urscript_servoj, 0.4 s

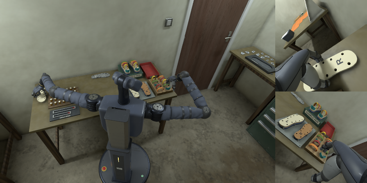R joints 85 83 -65 116 99 -72 -1, 461 -330 169, 0 0 -100, 82 57 0, 82, tips 15 -2 124, 24 95 125, 6 95 125, -10 41 66, -21 39 59. L joints 81 83 -100 40 65 -72 88, 285 877 -12, -1 1 -100, 53 -85 -1, 63, tips 15 -7 125, 24 -83 126, 7 -86 125, -10 -40 60, -21 -39 54. Torso joints 593. Base. Camera -649 -174 1143, 71 9 -70, 16 -99 4
servoj([1.4850, 1.4465, -1.1289, 2.0183, 1.7283, -1.2485, -0.0195]) # right
rq_move(37) # right
set_thumb([0.015, -0.002, 0.124]) # right
set_index([0.024, 0.095, 0.125]) # right
set_middle([0.006, 0.095, 0.125]) # right
set_ring([-0.010, 0.041, 0.066]) # right
set_little([-0.021, 0.039, 0.059]) # right
servoj([1.4182, 1.4544, -1.7493, 0.6981, 1.1394, -1.2567, 1.5295]) # left
rq_move(87) # left
set_thumb([0.015, -0.007, 0.125]) # left
set_index([0.024, -0.083, 0.126]) # left
set_middle([0.007, -0.086, 0.125]) # left
set_ring([-0.010, -0.040, 0.060]) # left
set_little([-0.021, -0.039, 0.054]) # left
set_torso([0.593])
set_base([0.000, 0.000, 0.0000])

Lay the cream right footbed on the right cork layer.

rq_move(38) # right
set_index([0.023, 0.095, 0.125]) # right
set_middle([0.006, 0.096, 0.125]) # right
set_ring([-0.010, 0.040, 0.066]) # right
servoj([1.5414, 1.5103, -1.6597, 0.7872, 0.9969, -1.3880, 1.4710]) # left
rq_move(131) # left
set_thumb([0.016, -0.014, 0.125]) # left
set_index([0.023, -0.080, 0.126]) # left
set_middle([0.007, -0.082, 0.125]) # left
set_ring([-0.010, -0.040, 0.058]) # left
set_little([-0.021, -0.041, 0.053]) # left
set_base([0.000, 0.000, -0.0001])
